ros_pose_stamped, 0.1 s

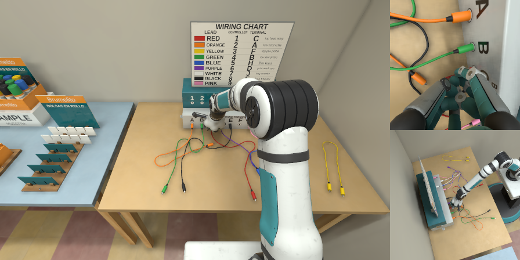R 696 97 884, 34 3 -94, 39 -92 11, 14, tips 0 24 106, 13 -6 148, 6 9 147, 5 -9 126, 23 9 80. Base. Head 0 45. Camera 22 187 1557, 71 0 -71, 0 -100 0
pose: {position: {x: 0.6960, y: 0.0968, z: 0.8843}, orientation: {x: 0.964, y: 0.205, z: 0.170, w: 0.020}}
gripper: {position: 0.0142}
thumb: {thumb_x: 0.0000, thumb_y: 0.0242, thumb_z: 0.1058}
index: {index_x: 0.0130, index_y: -0.0059, index_z: 0.1478}
middle: {middle_x: 0.0061, middle_y: 0.0089, middle_z: 0.1471}
ring: {ring_x: 0.0050, ring_y: -0.0091, ring_z: 0.1260}
little: {little_x: 0.0230, little_y: 0.0092, little_z: 0.0795}
base: {forward: 0.0000, left: 0.0000, turn_left: 0.000}
head: {pan: 0.001, tilt: 0.785}

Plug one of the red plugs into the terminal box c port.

pose: {position: {x: 0.7003, y: 0.0970, z: 0.8848}, orientation: {x: 0.963, y: 0.204, z: 0.173, w: 0.020}}
gripper: {position: 0.0267}
thumb: {thumb_x: 0.0000, thumb_y: 0.0273, thumb_z: 0.0995}
index: {index_x: 0.0070, index_y: 0.0001, index_z: 0.1428}
middle: {middle_x: 0.0091, middle_y: 0.0149, middle_z: 0.1471}
ring: {ring_x: 0.0114, ring_y: -0.0158, ring_z: 0.1139}
little: {little_x: 0.0200, little_y: 0.0070, little_z: 0.0925}
base: {forward: 0.0001, left: 0.0000, turn_left: 0.000}
